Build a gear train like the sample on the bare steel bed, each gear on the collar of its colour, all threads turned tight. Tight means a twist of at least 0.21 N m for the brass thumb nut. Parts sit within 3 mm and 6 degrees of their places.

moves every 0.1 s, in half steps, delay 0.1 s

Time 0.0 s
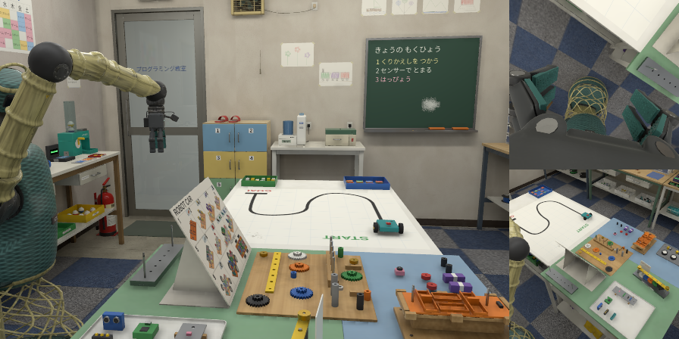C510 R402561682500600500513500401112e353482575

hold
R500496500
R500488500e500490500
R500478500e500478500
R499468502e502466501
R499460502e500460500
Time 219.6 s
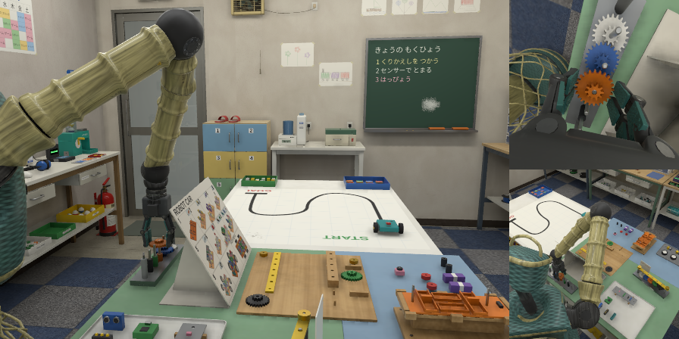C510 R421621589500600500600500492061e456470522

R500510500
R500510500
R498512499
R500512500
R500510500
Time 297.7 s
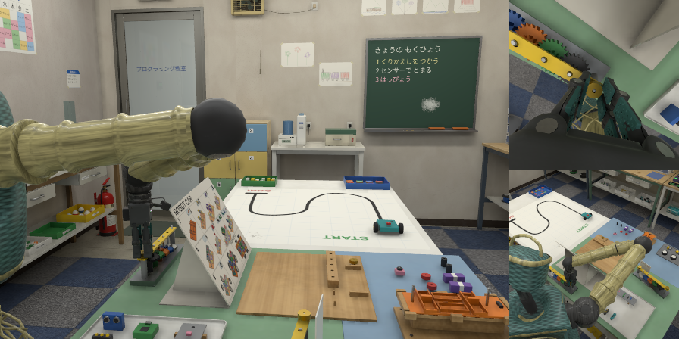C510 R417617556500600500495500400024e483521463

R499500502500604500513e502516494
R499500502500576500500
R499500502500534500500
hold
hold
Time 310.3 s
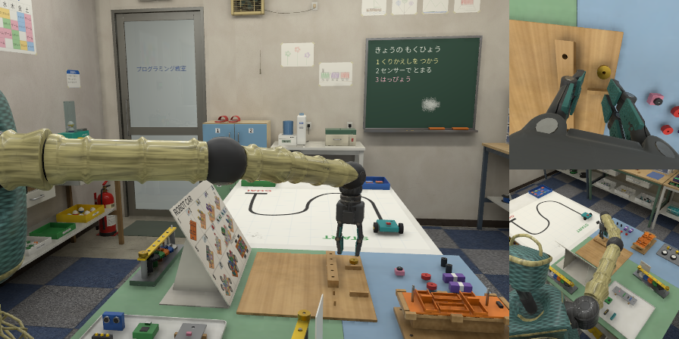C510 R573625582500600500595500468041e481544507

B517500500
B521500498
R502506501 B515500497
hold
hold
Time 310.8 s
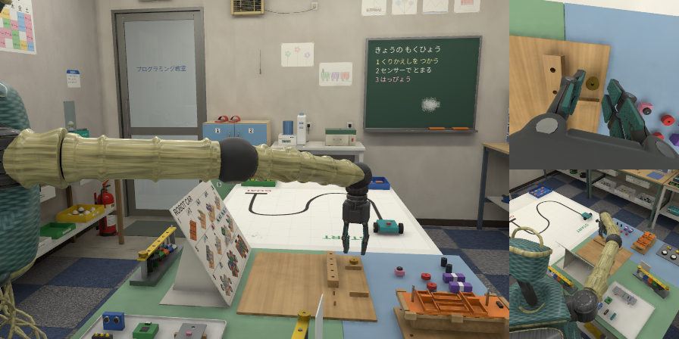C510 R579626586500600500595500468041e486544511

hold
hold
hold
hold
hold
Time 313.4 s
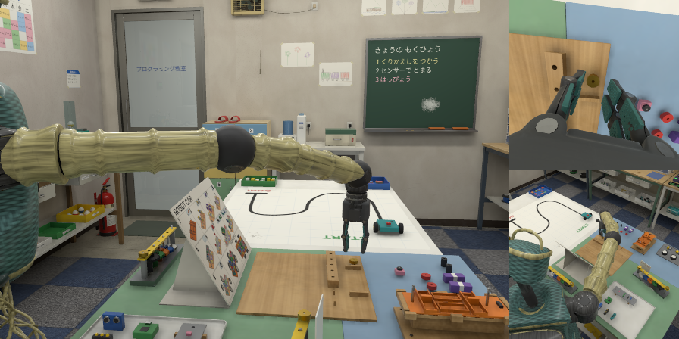C510 R578625586500600500595500469041e486537515

R496470499500472500500
R496490499500478500500
R497512501
R499524502
R499524502
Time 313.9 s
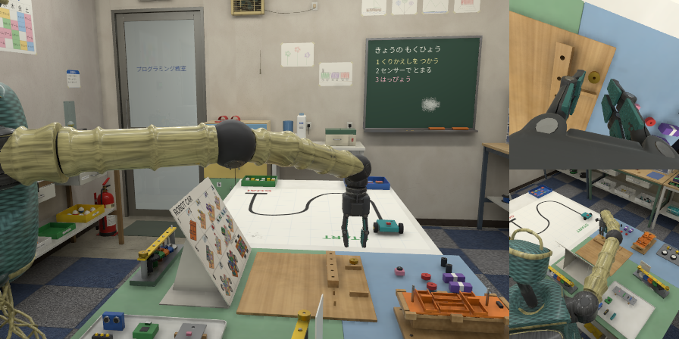C510 R577622586500600500599500489041e486535514

R500514500
R498506499
hold
hold
hold
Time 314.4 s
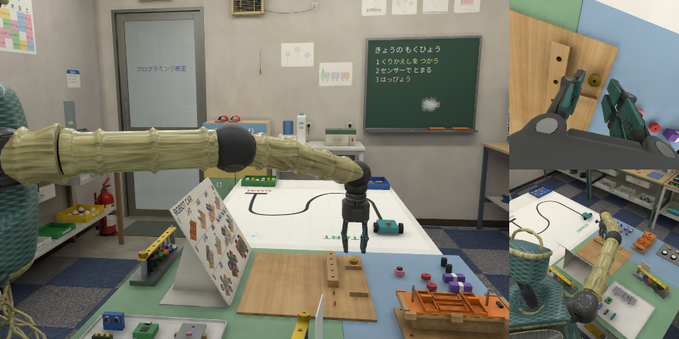C510 R577625586500600500599500489041e486537514

R499498502
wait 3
R499512502500498500500
R499526502
R499534502
R500530500
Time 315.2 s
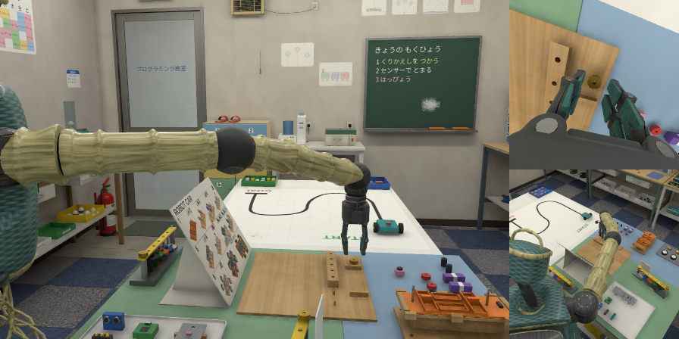C510 R577628586500600500599500489041e486539515

R499524502
R499520502
R499518502
R500514500
R498508499
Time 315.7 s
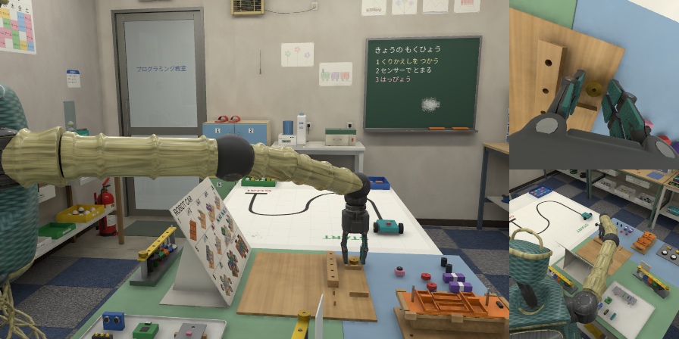C510 R578635586500600500599500489041e485543518

hold
hold
R499496502498500499460
hold
R499498502
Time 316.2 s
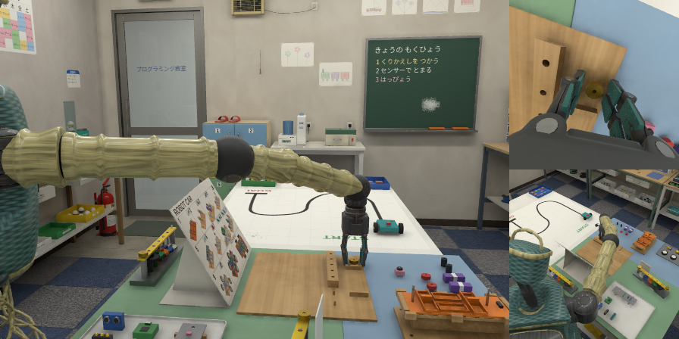C510 R577636586500600500599500489037e485544518

hold
hold
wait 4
R500496500
hold
hold
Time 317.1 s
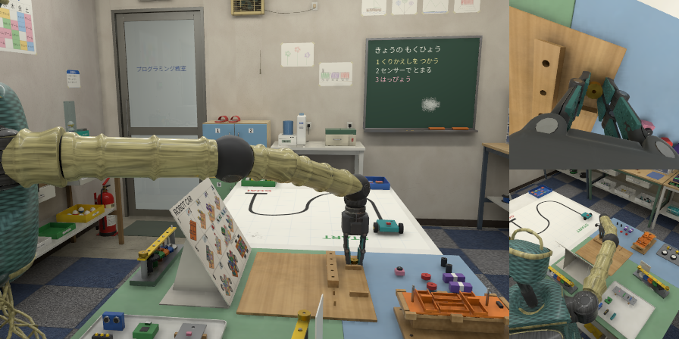C510 R578636586500600500599500489024e485544518

hold
R497472501e504486486
R493442503
R475416505500492500500
R450408510502482501500
R430406516502472501500e509414432
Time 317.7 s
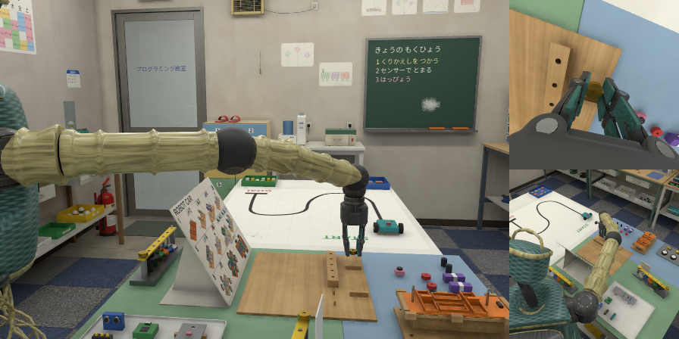C510 R574623587501600500600499494024e487530509

R413408519499468502500e503418437
R404412522499468502500e499424444
R400414525501466503500e496432452
R394420526499466504500e492440461
R392424525498466503500e491446467
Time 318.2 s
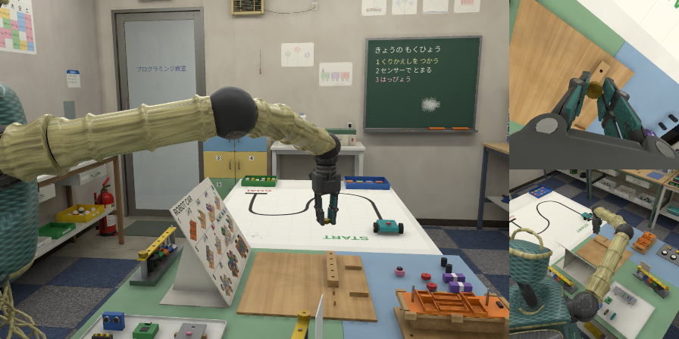C510 R553601592501600500598498520024e487513495

R391428526499466502500e491450475
R390430528499466502500e490456479
R389434527498466503500
R386438527498468503500
R382440530501466503500
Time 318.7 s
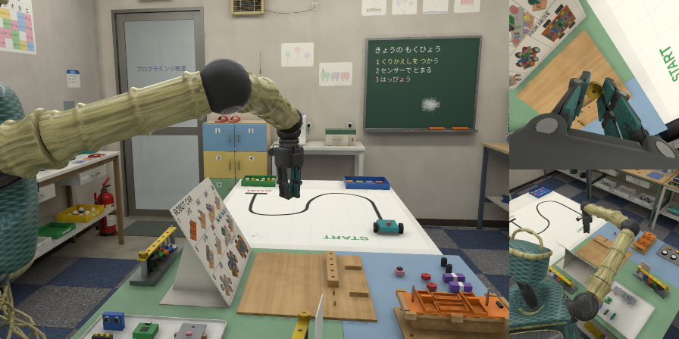C510 R521580599501600500585499552024e483497488

R382442530501466503500e488466499
R380446529499466502500e489472505
R380452529499466502500e488472514
R377456529499466502500e487470520
R375460530499466502500e487472527
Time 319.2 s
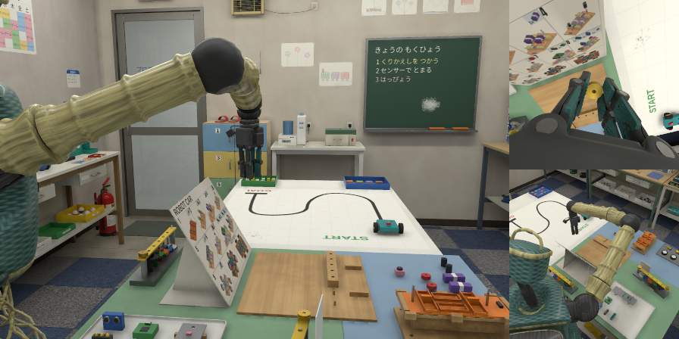C510 R492567606501600500567499574024e480489488

R374468531499466502500e485472533
R372476533501466503500e486476539
R371488532501468503500e486482546
R372500530499468502500e486488553
R375520530499466502500e489496560
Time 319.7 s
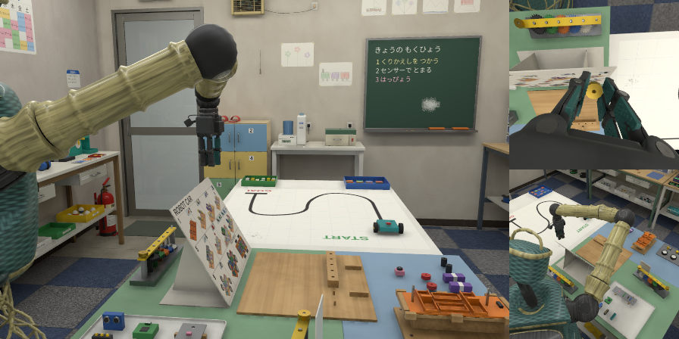C510 R455560615501600500539499592024e476481500

R382540530501466503500e490504565
R400564525501470503500e495520566
R420582519499474502500e500532562
R443592513501484503500e503540553
R463596509e505540544
